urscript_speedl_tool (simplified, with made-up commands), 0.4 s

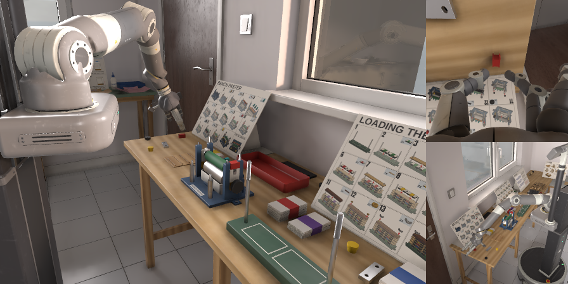R -149 401 1421, 38 91 15, -29 -3 96, 32, tips 0 -29 176, 30 124 157, 0 27 178, -30 123 159. Base. Camera 463, 0 32 95, 100 -2 0

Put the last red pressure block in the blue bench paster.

speedl(in_tool([0.022, -0.004, 0.052, 0.00, 0.00, 0.00]), a=5)
rq_move(201)
set_thumb([0.000, 0.000, 0.000])
set_index([0.000, 0.000, 0.000])
set_middle([0.000, 0.000, 0.000])
set_ring([0.000, 0.000, 0.000])
set_base([0.000, 0.000, 0.000])
